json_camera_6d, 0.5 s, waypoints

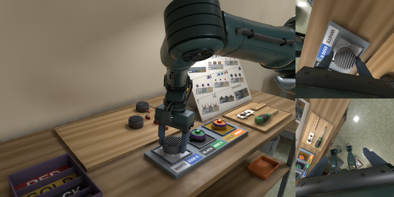R 712 -171 831, -2 93 37, 100 5 -7, 110. L 77 145 727, -2 93 37, -82 -23 53, 66. Base. Camera 447, 1 -93 -37
{"right": {"position": [0.712, -0.171, 0.831], "rotation": [0.085, -0.364, 0.927, 0.996, 0.045, -0.073], "gripper": 0.110}, "left": {"position": [0.077, 0.145, 0.727], "rotation": [-0.573, 0.293, -0.765, -0.819, -0.226, 0.528], "gripper": 0.066}, "base": [0.000, 0.000, 0.000]}

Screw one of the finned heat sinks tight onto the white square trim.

{"right": {"position": [0.712, -0.171, 0.831], "rotation": [0.084, -0.365, 0.927, 0.996, 0.045, -0.073], "gripper": 0.110}, "left": {"position": [0.077, 0.145, 0.727], "rotation": [0.398, 0.343, -0.851, -0.917, 0.131, -0.376], "gripper": 0.066}, "base": [0.000, 0.000, 0.000]}
